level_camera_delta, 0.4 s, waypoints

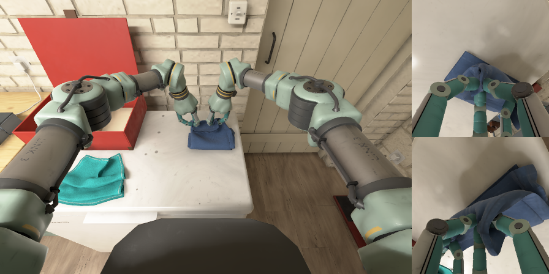R 32 520 547, -22 97 5, 33 12 -94, 5, tips 0 -12 145, 9 3 144, -9 4 144. L -52 520 543, 24 97 5, 33 -13 94, 3, tips 0 9 144, 9 -4 144, -8 -5 143. Base. Head 0 48. Camera 602, 0 75 66, 100 0 0

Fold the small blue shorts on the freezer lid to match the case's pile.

R500542513502501501495t500509496i489495494m511496494 L500542513502500500514t500480487i474514480m525515480 B500500500
